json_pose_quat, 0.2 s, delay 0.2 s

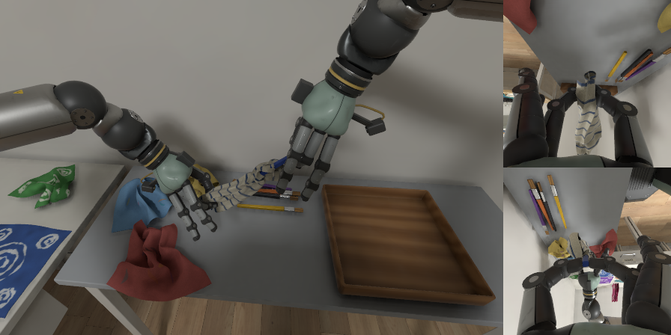R 495 -36 273, 0 38 -93, -100 1 0, 4, tips 0 -14 129, 23 80 144, 0 8 130, -23 88 140. L 503 132 128, -1 -63 -77, 100 -1 0, 0, tips 0 13 146, 23 -85 143, 0 -4 148, -23 -77 145. Base. Camera 139 8 552, 75 7 -65, 9 -100 0
{"right": {"position": [0.495, -0.036, 0.273], "rotation": [0.136, -0.691, 0.697, 0.134], "gripper": 0.004, "thumb": [0.000, -0.014, 0.129], "index": [0.023, 0.080, 0.144], "middle": [0.000, 0.008, 0.130], "ring": [-0.023, 0.088, 0.140]}, "left": {"position": [0.503, 0.132, 0.128], "rotation": [0.237, 0.671, 0.661, -0.239], "gripper": 0.000, "thumb": [0.000, 0.013, 0.146], "index": [0.023, -0.085, 0.143], "middle": [0.000, -0.004, 0.148], "ring": [-0.023, -0.077, 0.145]}, "base": [0.000, 0.000, 0.000]}

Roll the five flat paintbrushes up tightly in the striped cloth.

{"right": {"position": [0.494, -0.065, 0.233], "rotation": [0.085, -0.699, 0.704, 0.088], "gripper": 0.000, "thumb": [0.000, -0.010, 0.126], "middle": [0.000, 0.002, 0.127], "ring": [-0.023, 0.089, 0.140]}, "left": {"position": [0.503, 0.131, 0.122], "rotation": [0.201, 0.684, 0.672, -0.201], "thumb": [0.000, -0.006, 0.137], "index": [0.023, -0.090, 0.140], "middle": [0.000, 0.024, 0.131]}}
